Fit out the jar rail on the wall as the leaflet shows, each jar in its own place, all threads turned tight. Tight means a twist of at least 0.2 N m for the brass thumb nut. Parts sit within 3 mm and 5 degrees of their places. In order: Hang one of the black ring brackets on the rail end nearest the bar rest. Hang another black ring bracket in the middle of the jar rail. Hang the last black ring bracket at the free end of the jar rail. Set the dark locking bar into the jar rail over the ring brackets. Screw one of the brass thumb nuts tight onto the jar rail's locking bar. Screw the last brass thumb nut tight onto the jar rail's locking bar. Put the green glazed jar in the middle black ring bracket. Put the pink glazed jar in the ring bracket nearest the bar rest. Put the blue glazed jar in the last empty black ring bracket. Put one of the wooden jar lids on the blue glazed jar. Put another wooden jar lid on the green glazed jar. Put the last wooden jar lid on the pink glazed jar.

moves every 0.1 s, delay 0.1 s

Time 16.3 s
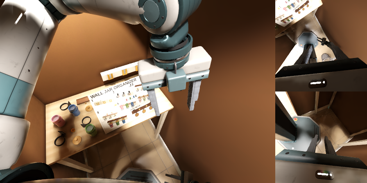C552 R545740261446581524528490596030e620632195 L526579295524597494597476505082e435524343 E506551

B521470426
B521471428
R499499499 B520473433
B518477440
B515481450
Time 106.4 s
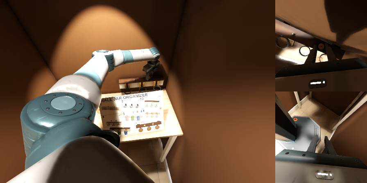C546 R552742221476581554585490552030e562634119 L524665447497596527570483569035e457583382 E548546

hold
hold
hold
hold
hold
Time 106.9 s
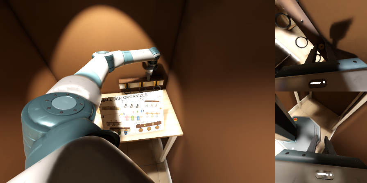C546 R552742221476581554585490552030e562634119 L524665447497596527534475591035e457584381 E548546

L500499499500500500487
hold
hold
hold
L499499498500503501500
L499499498499521506494
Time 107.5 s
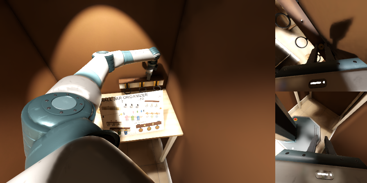C546 R552742221476581554585490552030e563634119 L524665447497596527534475591027e457584381 E548546

L499499498499541511500
L499499498498557516500
L499499498498564518500e503490504
L499499498497566520500
L500499498497567520500
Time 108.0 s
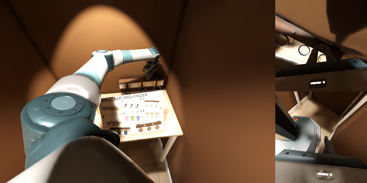C546 R552742221476581554585490552030e562634119 L524665447497596528578485560026e456583382 E548546

L500499498498567520500
L500498498498568519500
L500498499498568519500
L500498499498568520500e506491503
L500498499498568521500
